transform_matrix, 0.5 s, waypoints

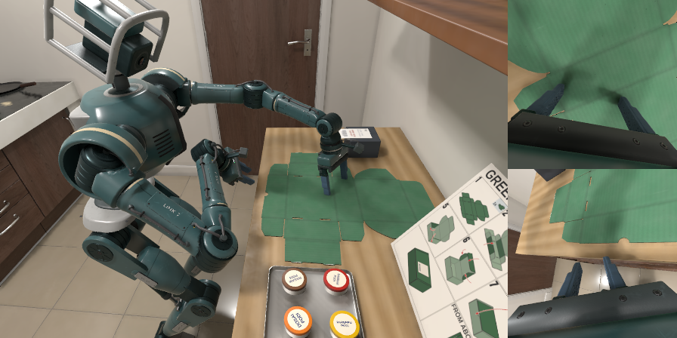R 336 60 829, 52 44 -73, 27 -90 -35, 40. L 628 60 797, 17 -14 -98, -62 -78 0, 100. Base. Camera 453 -740 1417, -10 82 -57, 100 8 -6
right matrix: 0.806 0.274 0.524 0.336 0.018 -0.897 0.441 0.060 0.591 -0.346 -0.728 0.829; gripper: 0.040
left matrix: 0.766 -0.621 0.168 0.628 -0.606 -0.784 -0.137 0.060 0.217 0.003 -0.976 0.797; gripper: 0.100
base: 0.000 0.000 0.000

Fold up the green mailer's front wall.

right matrix: 0.755 0.302 0.581 0.320 -0.017 -0.878 0.479 0.072 0.655 -0.372 -0.658 0.776; gripper: 0.000
left matrix: 0.767 -0.622 0.159 0.628 -0.606 -0.783 -0.143 0.060 0.213 0.013 -0.977 0.790
